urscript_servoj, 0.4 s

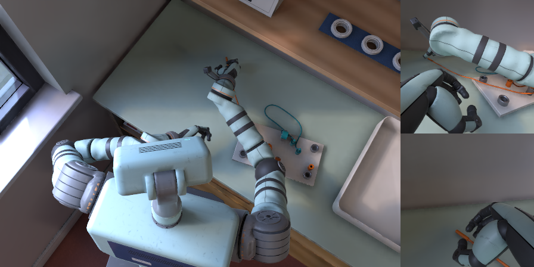R joints 52 10 -38 77 10 -76 137, 657 5 39, 51 53 -68, 72 -69 0, 8, tips 15 25 90, 15 54 92, 6 36 62. L joints 27 37 -51 138 31 -66 110, 344 -26 77, -9 -78 -62, -99 11 0, 8, tips 15 -25 90, 15 -54 92, 6 -36 62. Torso joints 200. Base. Camera -49 -103 1342, 32 8 -95, 27 -96 1
servoj([0.9013, 0.1711, -0.6576, 1.3478, 0.1688, -1.3280, 2.3951]) # right
rq_move(230) # right
set_thumb([0.015, 0.025, 0.090]) # right
set_index([0.015, 0.054, 0.092]) # right
set_middle([0.006, 0.036, 0.062]) # right
servoj([0.4783, 0.6499, -0.8937, 2.4009, 0.5412, -1.1542, 1.9282]) # left
rq_move(230) # left
set_thumb([0.015, -0.025, 0.090]) # left
set_index([0.015, -0.054, 0.092]) # left
set_middle([0.006, -0.036, 0.062]) # left
set_torso([0.200])
set_base([0.000, 0.000, 0.0000])

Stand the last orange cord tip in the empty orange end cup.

servoj([0.9165, 0.1524, -0.6551, 1.2798, 0.1332, -1.3057, 2.4252]) # right
rq_move(229) # right
set_index([0.014, 0.054, 0.092]) # right
set_middle([0.006, 0.037, 0.062]) # right
set_thumb([0.014, -0.024, 0.090]) # left
set_base([0.000, 0.000, -0.0001])
